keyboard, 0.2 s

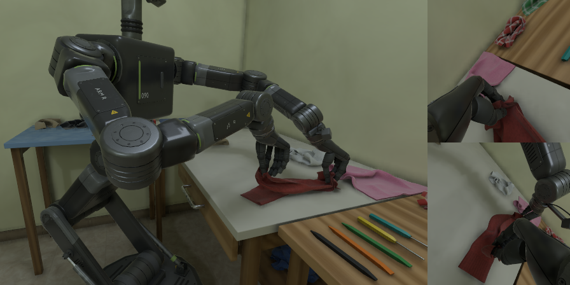R 162 258 660, 0 100 0, 72 0 69, 0, tips 14 39 125, 22 51 126, 2 49 126, -13 47 121, -28 49 109. L 400 310 731, 0 100 0, -100 0 -1, 2, tips 15 -33 125, 22 -50 126, 6 -50 126, -13 -47 122, -28 -88 110. Base. Camera 1139, 1 26 96, 100 -4 0

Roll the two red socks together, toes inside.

R> a4 f1 w4 e2 L> x2
